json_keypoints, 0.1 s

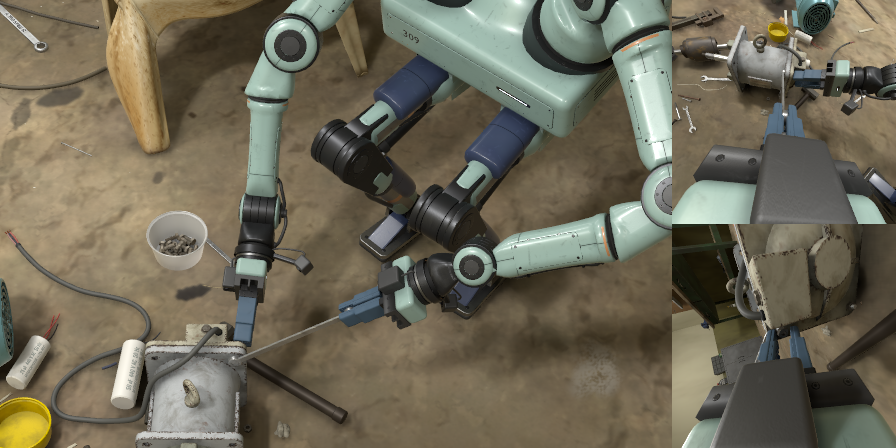R 458 -64 149, 75 55 -38, -28 -26 -92, 20. L 375 89 276, 55 -59 -59, -73 -69 1, 7. Camera 1221 717 1671, -52 -41 -75, -66 75 5
{"right": {"points": [368.2, -129.8, 194.4, 463.2, -59.0, 167.4, 452.1, -69.2, 130.7]}, "left": {"points": [308.9, 159.7, 346.3, 365.3, 79.3, 276.0, 385.2, 98.1, 275.8]}}

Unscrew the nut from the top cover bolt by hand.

{"right": {"points": [372.8, -135.4, 197.1, 465.3, -61.5, 169.3, 450.8, -67.6, 132.9]}, "left": {"points": [283.7, 186.4, 282.9, 350.3, 98.8, 233.8, 365.0, 112.4, 233.6]}}
